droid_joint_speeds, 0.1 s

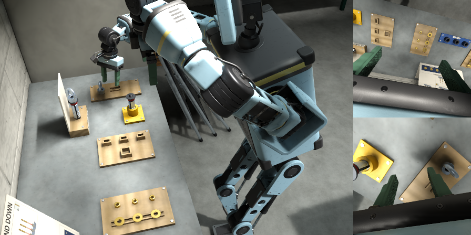R joints 102 63 -86 89 -89 80 -23, 530 -397 128, 12 13 -98, 76 -66 1, 57. L joints 152 22 -89 75 -52 115 -118, 415 121 515, 0 -1 -100, 0 100 -1, 110. Torso joints 472. Base. Camera 522 1000 1109, -15 -73 -66, -97 22 -3

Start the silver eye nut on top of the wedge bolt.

[-0.03, -0.32, -0.02, -0.86, -0.04, 0.28, -2.11, 0.48, 0.00, 0.01, 0.00, 0.01, 0.00, 0.00, 0.01, 0.00, 0.001, 0.000, 0.000, 0.00]
